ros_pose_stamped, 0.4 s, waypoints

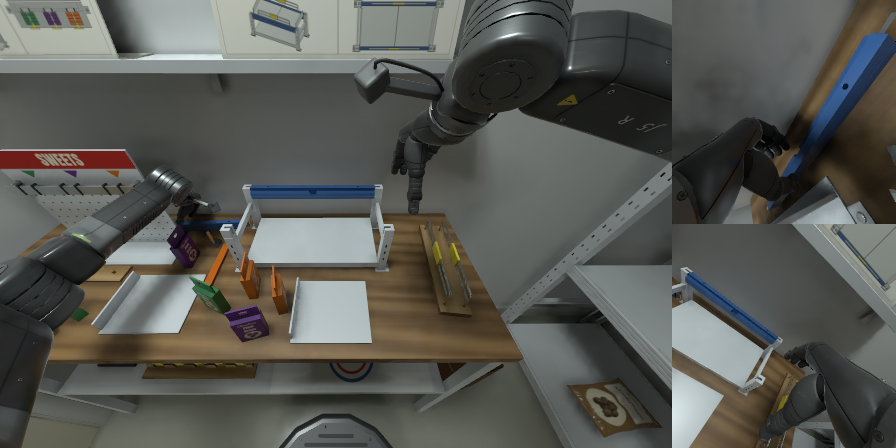R 455 -117 310, 0 0 -100, 100 0 0, 96, tips 15 -12 123, 21 106 124, 4 106 125, -13 107 122, -28 104 102. L 668 484 47, -8 53 -84, -100 0 9, 36, tips 15 -21 124, 21 -73 125, 4 -72 125, -12 -73 122, -27 -75 109. Base. Head 0 37. Camera 130 1 524, 73 0 -68, 0 -100 0
right_pose: {position: {x: 0.4549, y: -0.1175, z: 0.3104}, orientation: {x: -0.707, y: -0.707, z: 0.001, w: 0.001}}
right_gripper: {position: 0.0960}
right_thumb: {thumb_x: 0.0149, thumb_y: -0.0120, thumb_z: 0.1231}
right_index: {index_x: 0.0211, index_y: 0.1056, index_z: 0.1242}
right_middle: {middle_x: 0.0039, middle_y: 0.1063, middle_z: 0.1253}
right_ring: {ring_x: -0.0125, ring_y: 0.1067, ring_z: 0.1216}
right_little: {little_x: -0.0282, little_y: 0.1044, little_z: 0.1022}
left_pose: {position: {x: 0.6684, y: 0.4843, z: 0.0472}, orientation: {x: -0.669, y: 0.689, z: 0.228, w: 0.164}}
left_gripper: {position: 0.0363}
left_thumb: {thumb_x: 0.0151, thumb_y: -0.0211, thumb_z: 0.1241}
left_index: {index_x: 0.0211, index_y: -0.0727, index_z: 0.1254}
left_middle: {middle_x: 0.0043, middle_y: -0.0723, middle_z: 0.1250}
left_ring: {ring_x: -0.0121, ring_y: -0.0730, ring_z: 0.1219}
left_little: {little_x: -0.0272, little_y: -0.0753, little_z: 0.1093}
base: {forward: 0.0000, left: 0.0000, turn_left: 0.000}
head: {pan: 0.000, tilt: 0.650}

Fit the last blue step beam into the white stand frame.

right_pose: {position: {x: 0.4550, y: -0.1174, z: 0.3103}, orientation: {x: -0.707, y: -0.707, z: 0.001, w: 0.001}}
left_pose: {position: {x: 0.6682, y: 0.4840, z: 0.0189}, orientation: {x: -0.669, y: 0.688, z: 0.228, w: 0.164}}
left_gripper: {position: 0.0368}
left_thumb: {thumb_x: 0.0153, thumb_y: -0.0210, thumb_z: 0.1240}
left_index: {index_x: 0.0211, index_y: -0.0731, index_z: 0.1255}
left_middle: {middle_x: 0.0043, middle_y: -0.0728, middle_z: 0.1251}
left_ring: {ring_x: -0.0121, ring_y: -0.0730, ring_z: 0.1220}
base: {forward: 0.0002, left: -0.0001, turn_left: 0.000}
head: {pan: 0.000, tilt: 0.649}
